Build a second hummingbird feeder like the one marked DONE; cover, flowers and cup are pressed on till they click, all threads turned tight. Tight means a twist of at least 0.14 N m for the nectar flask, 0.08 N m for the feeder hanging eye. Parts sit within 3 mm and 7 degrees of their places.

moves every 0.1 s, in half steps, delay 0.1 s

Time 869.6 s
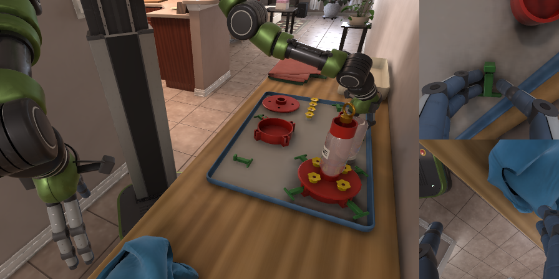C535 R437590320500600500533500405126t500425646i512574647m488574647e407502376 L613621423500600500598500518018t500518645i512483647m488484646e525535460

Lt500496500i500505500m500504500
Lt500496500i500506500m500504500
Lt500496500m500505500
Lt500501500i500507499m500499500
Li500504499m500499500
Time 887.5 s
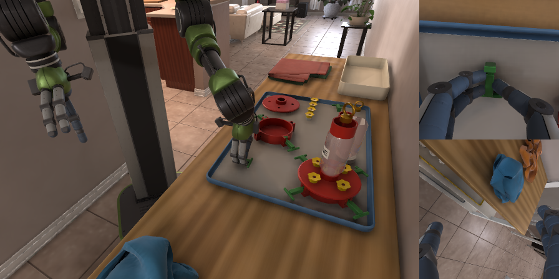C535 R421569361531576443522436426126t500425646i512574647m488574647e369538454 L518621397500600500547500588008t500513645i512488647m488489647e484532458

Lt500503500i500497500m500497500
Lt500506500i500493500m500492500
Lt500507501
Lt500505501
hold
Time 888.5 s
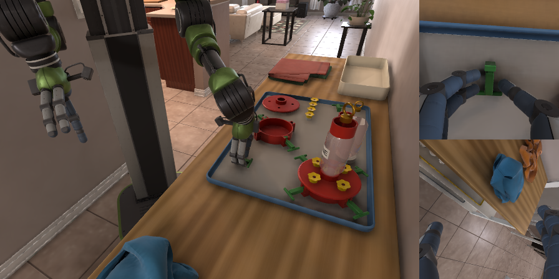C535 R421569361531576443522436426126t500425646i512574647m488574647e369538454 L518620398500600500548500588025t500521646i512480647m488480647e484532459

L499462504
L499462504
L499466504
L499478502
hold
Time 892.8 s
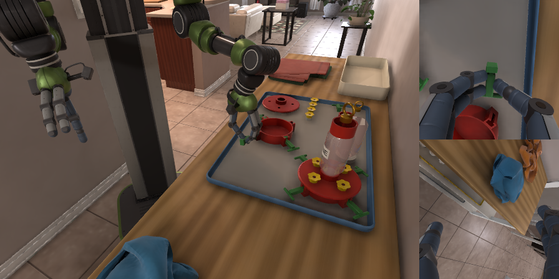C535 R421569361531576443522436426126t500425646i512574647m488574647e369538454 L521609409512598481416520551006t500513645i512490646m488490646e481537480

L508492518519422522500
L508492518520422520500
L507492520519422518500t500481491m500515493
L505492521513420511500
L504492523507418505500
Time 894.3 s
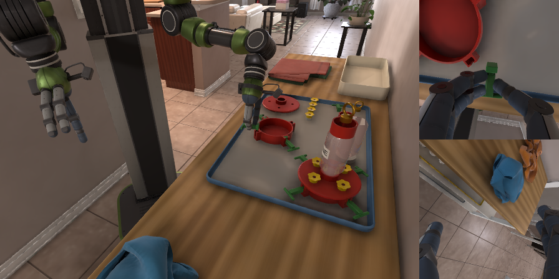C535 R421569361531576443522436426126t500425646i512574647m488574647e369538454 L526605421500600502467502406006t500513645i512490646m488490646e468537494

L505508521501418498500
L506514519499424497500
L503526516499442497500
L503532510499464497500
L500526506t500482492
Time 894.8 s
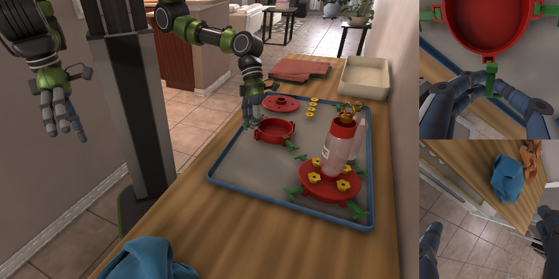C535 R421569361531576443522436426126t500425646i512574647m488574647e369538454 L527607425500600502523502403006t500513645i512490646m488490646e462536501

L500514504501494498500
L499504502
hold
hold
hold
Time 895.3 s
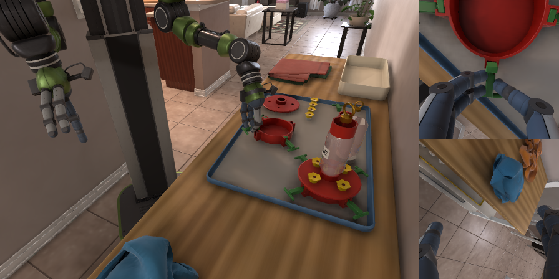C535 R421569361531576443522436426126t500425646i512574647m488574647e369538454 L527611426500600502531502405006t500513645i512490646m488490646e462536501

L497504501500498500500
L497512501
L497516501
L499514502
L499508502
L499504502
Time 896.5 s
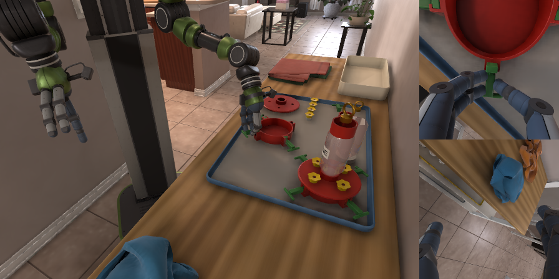C535 R421569361531576443522436426126t500425646i512574647m488574647e369538454 L527614426500600503531502405006t500513645i512490646m488490646e463536501

L499518502
L499518502
L499514502t500486495i500512495m500512495
L499508502t500495498i500504498m500504498
Lt500501500i500499500m500499500
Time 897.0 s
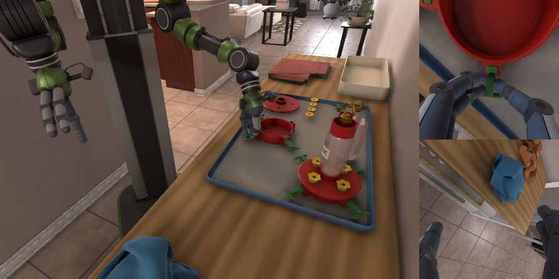C535 R421569361531576443522436426126t500425646i512574647m488574647e369538454 L527617426500600503531502405007t500514645i512490646m488490646e463536500

Lt500502500i500498500m500498500
L499500502499498502500t500503500i500497500m500497500
Lt500504500i500496500m500496500
Lt500506500i500492500m500492500
Lt500503500m500491500
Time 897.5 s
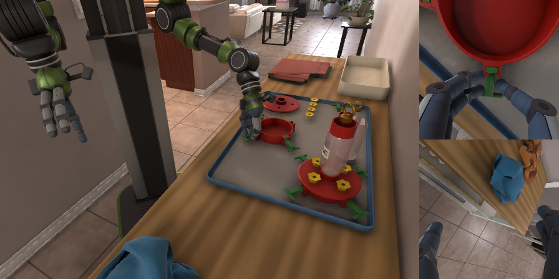C535 R421569361531576443522436426126t500425646i512574647m488574647e369538454 L527618426499600502532502405015t500518645i512486646m488486646e463536500

Li500496500m500492500
L501486503m500496500
L505464504m500501500
L526438516499490497500t500498500i500501500m500501500
L562418534499474497500t500492497i500506498m500506498
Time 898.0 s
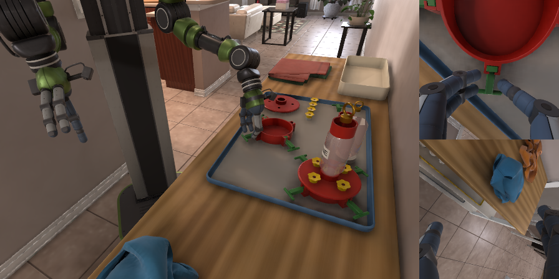C535 R421569361531576443522436426126t500425646i512574647m488574647e369538454 L528615426500600502532502405024t500520646i512481647m488479646e463536500

L597416554499460497500t500498500i500501500m500501500
L623426565500452500500t500492497i500506498m500506498
L635444572500450500500t500503501i500499501m500501501
L645460576501450498500t500503501
L648472579501452498500
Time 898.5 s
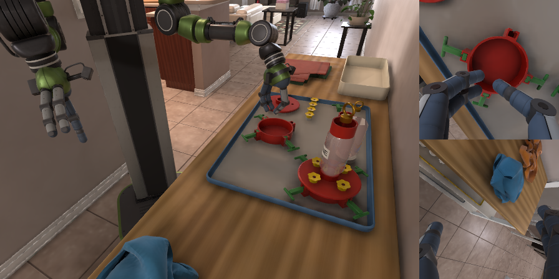C535 R421569361532576443521436426126t500425646i512574647m488574647e369538454 L549600437499600501558501419014t500515644i512485646m488483646e464537495

L648482579501454498500
L650490580501456498500
L650496580499458497500
L650502580499460497500
L648508579501460498500
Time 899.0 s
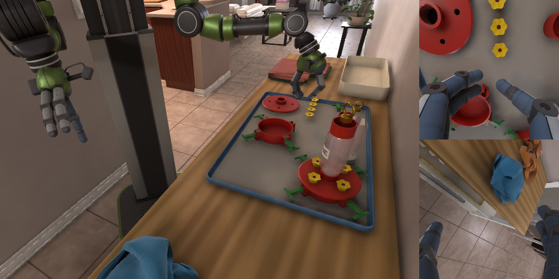C535 R421569361531576443522436426126t500425646i512574647m488574647e369538454 L581597453500600500581500442018t500518645i512483646m488483646e481538487

L646516578501462498500
L646526576501466498500
L639538574499470497500
L630548568501474498500
L601554555501480498500
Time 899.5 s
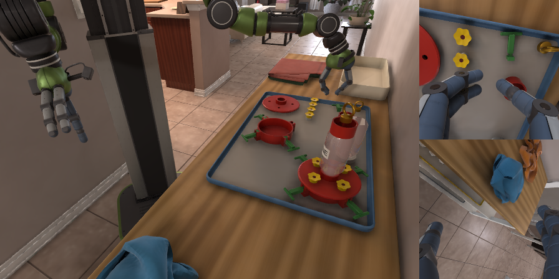C535 R421569361531576443522436426126t500425646i512574647m488574647e369538454 L611603469500600500593500464019t500518645i512483646m488483646e508532485

L564550535501486498500
L527540519
hold
L499506502
hold
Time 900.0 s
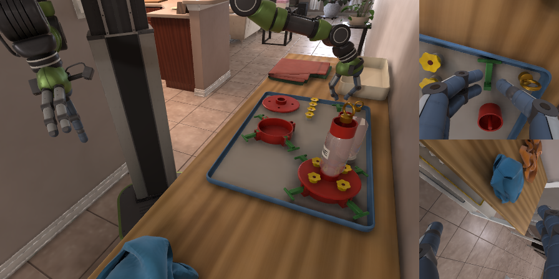C535 R421569361531576443522436426126t500425646i512574647m488574647e369538454 L622611475500600500596500472019t500518645i512483646m488483646e525523486

hold
hold
hold
hold
L496498499
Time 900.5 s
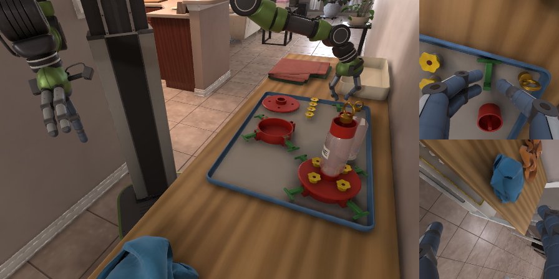C535 R421569361531576443522436426126t500425646i512574647m488574647e369538454 L623612475500600500596500472019t500518645i512483646m488483646e526523486

hold
hold
hold
hold
L497518501
L497538501
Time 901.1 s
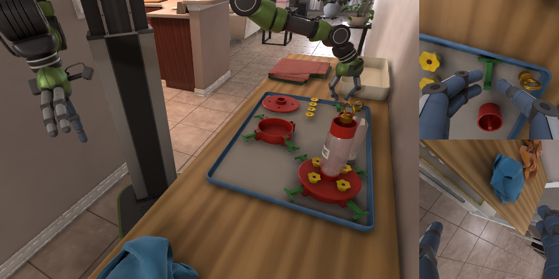C535 R421569361531576443522436426126t500425646i512574647m488574647e369538454 L622612475500600500596500472019t500518645i512483646m488483646e525523485

L496550500
L498546499t500496500i500504500m500504500
L496532499i500505500m500505500
Lt500495500
Lt500495500i500505500m500505500
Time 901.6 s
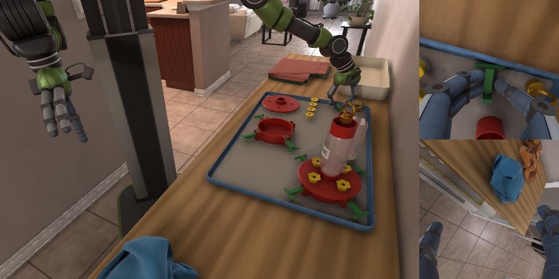C535 R421569361531576443522436426126t500425646i512574647m488574647e369538454 L622621474500600500596500472012t500515645i512486647m488486647e533518485

L495498502t500495500i500505500m500505500
Lt500494497i500505498m500505498
Lt500487493i500510495m500509495
L497500501t500482490i500514493m500514493
Li500513494m500513494
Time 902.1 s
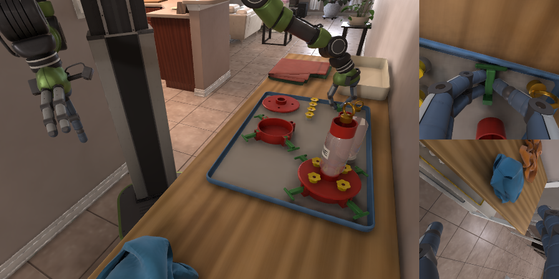C535 R421569361531576443522436426126t500425646i512574647m488574647e369538454 L622621475500600500596500472007t500513645i512489646m488488646e533517485

Li500514494m500514494
Lt500484493
L496486500
L494466498
L473450486500510500500
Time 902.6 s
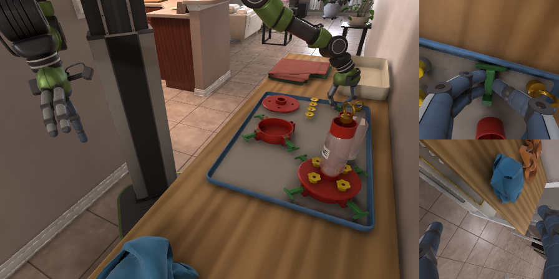C535 R421569361531576443522436426126t500425646i512574647m488574647e369538454 L622620474500600500596500471007t500512644i512489646m488488646e533517485

L441440463500528500500
L405444441502544501500
L383452426500556500500
L371464417500562500500
L370472415500566500500
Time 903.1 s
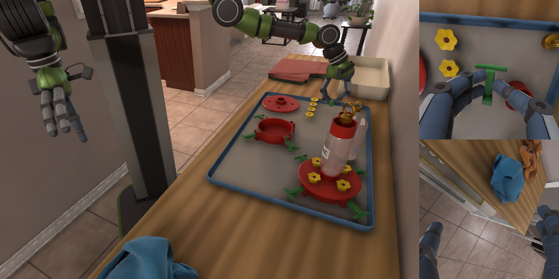C535 R421569361531576443522436426126t500425646i512574647m488574647e369538454 L607610465500600501586500449007t500512644i512489646m488488646e512530484

L368476412501570503500
L368476412501572503500
L373484416499570502500
L381500423499566502500
L404516438499552502500
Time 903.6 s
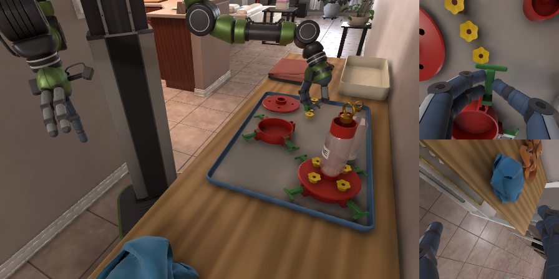C535 R421569361531576443522436426126t500425646i512574647m488574647e369538454 L581605447500600502552501414007t500512644i512489646m488488646e491536484

L438530462499534502500
L470532482
L491524495
hold
hold
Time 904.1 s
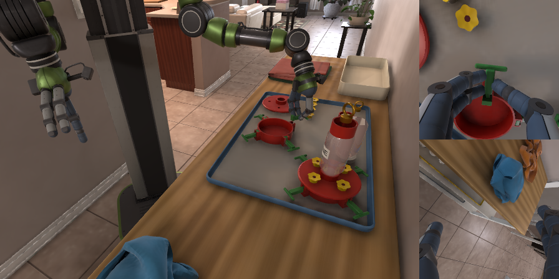C535 R421569361531576443522436426126t500425646i512574647m488574647e369538454 L571611440500600502534502406007t500512644i512489646m488488646e485537485

L499498502
hold
hold
hold
L499504502503502499500
L499510502505502498500
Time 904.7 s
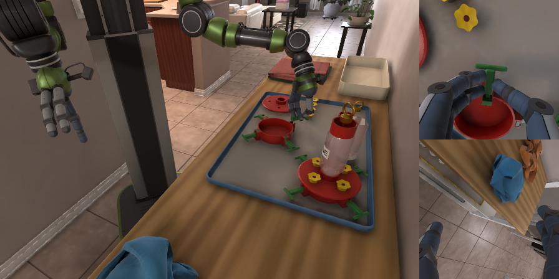C535 R421569361531576443522436426126t500425646i512574647m488574647e369538454 L571611440500600501534501406007t500512644i512489646m488488646e485537485

L497514501
L497514501
L497510501
hold
hold
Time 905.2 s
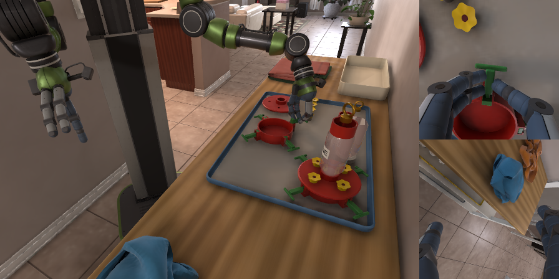C535 R421569361531576443522436426126t500425646i512574647m488574647e369538454 L571614440501600504533503406007t500512644i512489646m488488646e486537484

hold
L497504501
L497510501
L497516501
L497518501
L497516501
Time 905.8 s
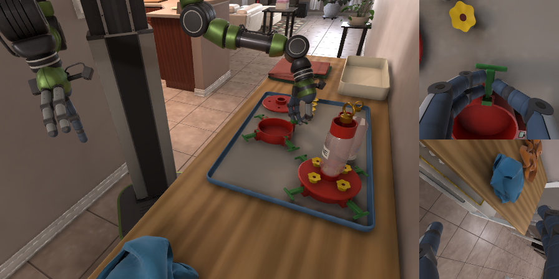C535 R421569361531576443522436426126t500425646i512574647m488574647e369538454 L571615440501600504533503406007t500512644i512489646m488488646e486537484

L497514501t500488495i500511495m500511495
Lt500496499i500504499m500504499
Lt500501500i500499500m500499500
Lt500502500i500498500m500498500
Lt500503500i500497500m500497500
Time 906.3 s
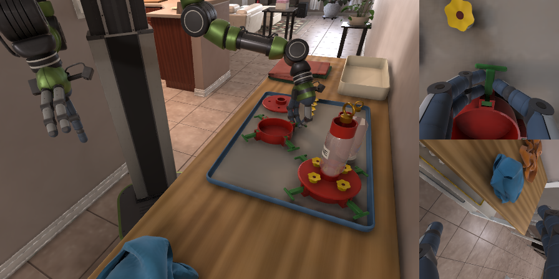C535 R421569361531576443522436426126t500425646i512574647m488574647e369538454 L571618440501600504533503406009t500514645i512487647m488487646e487537484

Lt500504500i500496500m500496500
Lt500505500i500494500m500494500
Lm500494500
Li500497500m500497500
L499488504t500502501
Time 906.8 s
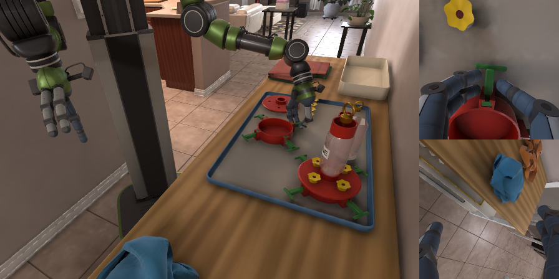C535 R421569361531576443522436426126t500425646i512574647m488574647e369538454 L571618440501600504533503406021t500519645i512481646m488481646e487537484

L498468506500498500500
L498450529498486499500t500510500i500491500m500491500
L494440566498468499500t500517500i500482500m500483500
L490444605496450499500t500516500
L487456632496436499500m500489500
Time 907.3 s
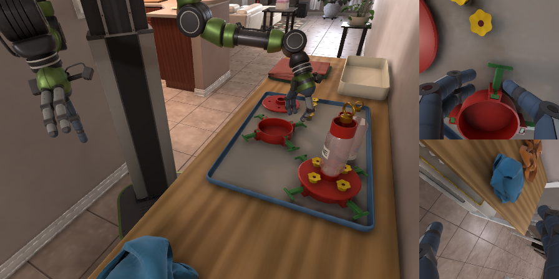C535 R421569361531576443522436426126t500425646i512574647m488574647e369538454 L571610446501600503543502410044t500531645i512470647m488470646e483537486

L484468644496428499500
L486474646498426499500
L488482641498428499500
L489490631498432499500
L490504605500444500500
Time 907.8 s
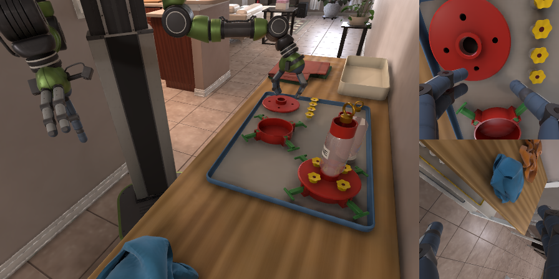C535 R421569361531576443522436426126t500425646i512574647m488574647e369538454 L568604475500600500581500442058t500538645i512463647m488463646e469538489

L493518570500464500500
L496524535502482501500
L499516515
hold
hold
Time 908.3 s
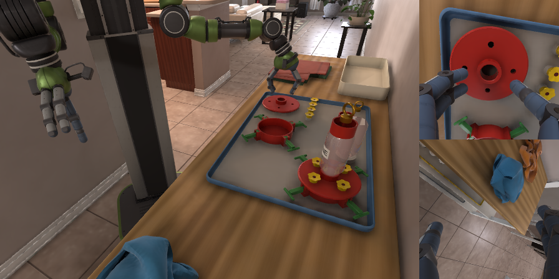C535 R421569361531576443522436426126t500425646i512574647m488574647e369538454 L567607486500600500592500460058t500538645i512463647m488463646e466537488

hold
L497522501
L497542501
L497556501
L499552502t500496500i500504500m500504500
L499536502t500495500i500505500m500505500
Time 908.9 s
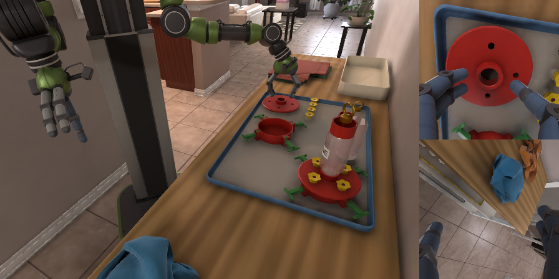C535 R421569361531576443522436426126t500425646i512574647m488574647e369538454 L567612486500600500592500460058t500538645i512463647m488463646e467538488

L499518502t500495500i500505500
Lt500495500i500505500m500505500
Lt500495500i500505500m500505500
Lt500495500i500505500
Lt500495500i500505500m500505500
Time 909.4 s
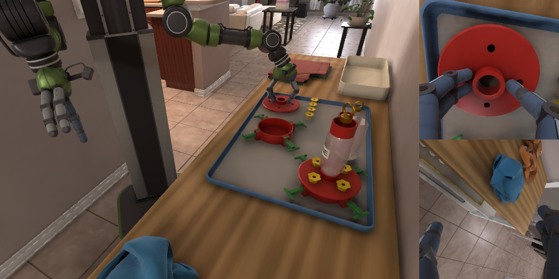C535 R421569361531576443522436426126t500425646i512574647m488574647e369538454 L567617486500600500592500460045t500531646i512470647m488469646e468538488

Lt500499500i500505500m500504500
Lt500501500i500501500m500504500
Lt500493498i500504499
Lt500480494i500513496m500512497
Lt500470487i500522492m500521493
Lt500469486i500525491m500524491
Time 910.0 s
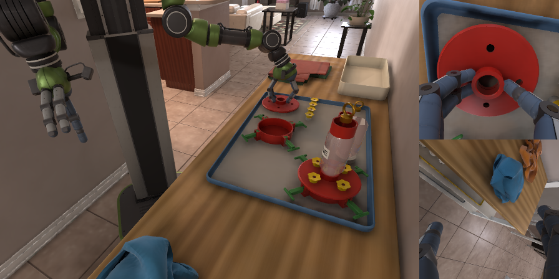C535 R421569361531576443522436426126t500425646i512574647m488574647e369538454 L567617486500600500592500460036t500526645i512473646m488473647e468538488

Li500526491m500525491
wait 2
L496480499
L495460492498504499500
L483442459500518500500
L471436423500536500500
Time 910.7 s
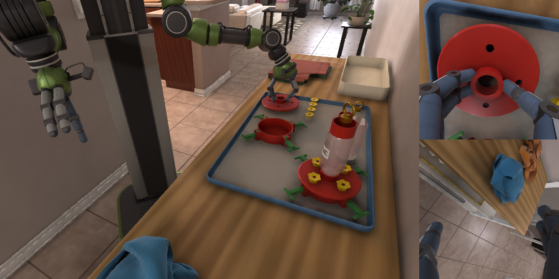C535 R421569361531576443522436426126t500425646i512574647m488574647e369538454 L567615486500600500592500460035t500525644i512473646m488473646e467538488

L460444391500552500500
L456456372500560500500
L453466365500564500500
L451472362500564500500
L452472360500564500500
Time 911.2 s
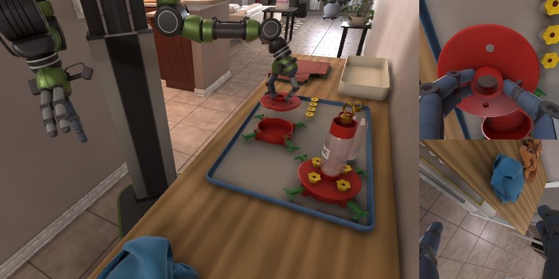C535 R421569361531576443522436426126t500425646i512574647m488574647e369538454 L560604465500600501573501432035t500525644i512473646m488473646e463537491

L453476363499564502500
L456490372499560502500
L462510392499552502500
L474526426497534501500
L484532462497518501500
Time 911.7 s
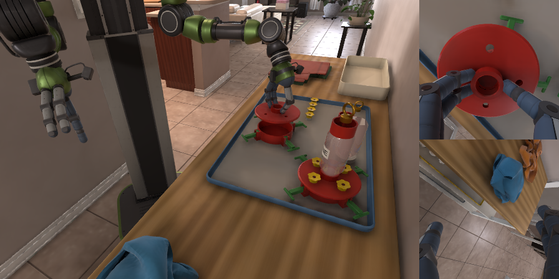C535 R421569361531576443522436426126t500425646i512574647m488574647e369538454 L551601437501600502537502407035t500525644i512473646m488473646e468537492

L494524487
hold
hold
hold
L499506502499500502500t500471488m500526490
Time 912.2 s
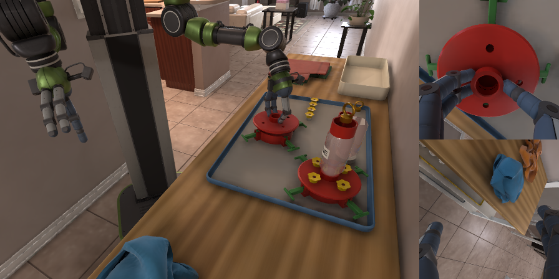C535 R421569361531576443522436426126t500425646i512574647m488574647e369538454 L549606432500600501529501404035t500525644i512473646m488473646e470538491

L499514502501500503500
L499518502
L499520502
L499516502
L499516502
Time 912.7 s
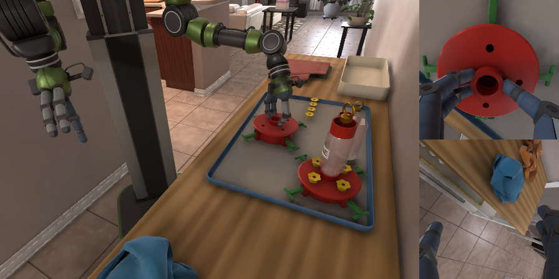C535 R421569361531576443522436426126t500425646i512574647m488574647e369538454 L549609432499600502529502404035t500525644i512474646m488474646e471538491

L499512502
L499512502
L497514501
L497518501
L497522501
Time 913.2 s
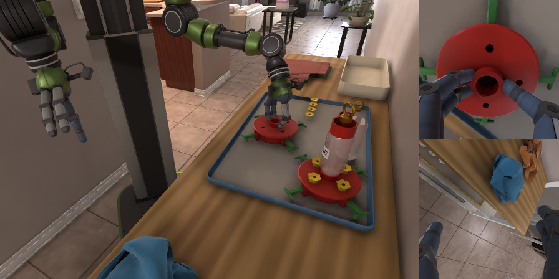C535 R421569361532576443521436426126t500425646i512574647m488574647e369538454 L549611432500600502529502404035t500525644i512473646m488473646e472538490

L499524502
L499526502t500471487i500525491m500524492
hold
hold
L499522504
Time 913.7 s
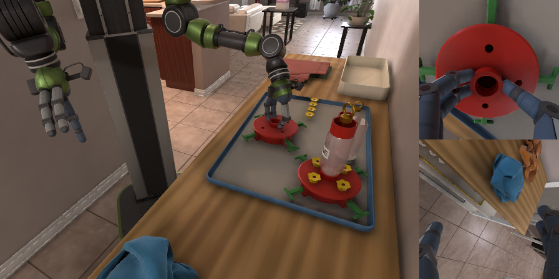C535 R420569361532576443521436426126t500425646i512574647m488574647e369538454 L549611432500600502530502404035t500524644i512473646m488473646e472538490

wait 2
L499516504
L499510504t500478492i500520495m500519495
L499502504t500492498i500507499m500507499
L499496504t500501500i500499500m500499500
Lt500502500i500498500m500498500
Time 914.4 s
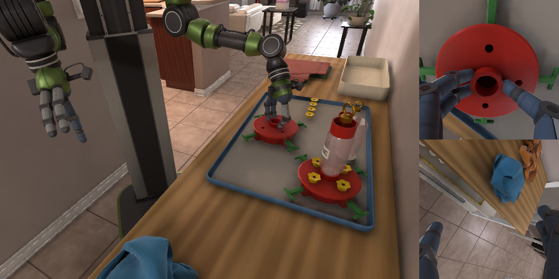C535 R421569361532576443521436426126t500425646i512574647m488574647e369538454 L549611432499600502529502404036t500525644i512472646m488472646e472538490

L499494504t500503500i500497500m500497500
L497484503t500503500i500496500m500496500
L497468503t500509501i500494500m500493500
L497450501m500495500
L499440502
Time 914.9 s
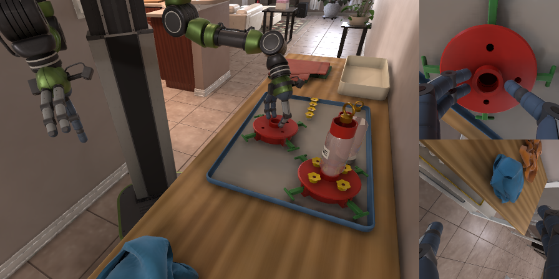C535 R421569361531576443522436426126t500425646i512574647m488574647e369538454 L549608432499600502529502404049t500532644i512466646m488466646e471538491

L499452502t500503501m500499501
Li500499501
L497490501
hold
hold
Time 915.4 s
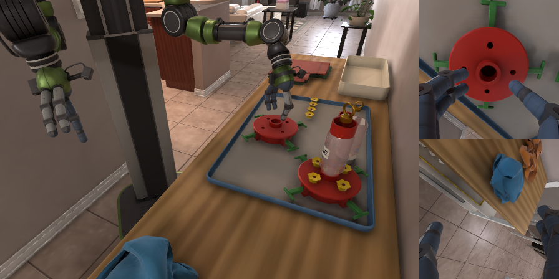C535 R421569361531576443522436426126t500425646i512574647m488574647e369538454 L549601432499600502529502404056t500537646i512464647m488464647e470538491

hold
L518500513500492500500t500495500i500505500m500505500
L541502528500482500500
L577506550499468497500t500495500i500505500m500505500
L605508567499456497500t500495500i500506500m500506500
L626508579499448497500t500496499i500504499m500504499
